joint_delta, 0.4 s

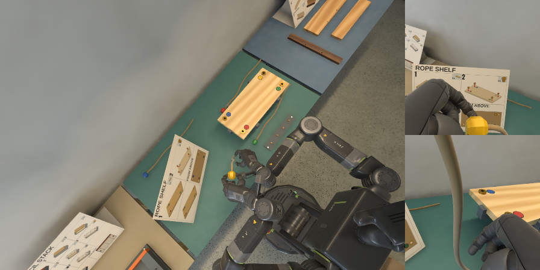R joints 84 11 -87 102 31 -104 134, 525 25 1034, 43 26 -87, 71 -69 14, 14, tips 15 26 124, 15 67 125, 6 43 74, -10 40 66, -21 39 60. L joints 103 41 -63 120 62 -106 126, 471 134 1265, 46 -46 -77, -70 -71 0, 14, tips 16 -26 124, 16 -66 125, 7 -45 62, -10 -42 56, -22 -42 51. Torso joints 330. Base. Camera 394 227 2162, 30 -16 -94, -76 -64 -13

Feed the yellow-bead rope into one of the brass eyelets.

R496476494443490525481499t500500500i500500500m500500500r500500500l501500500 L500500500500501500500486t501486496i502514496m500500500r500500501l500500500 B500500500
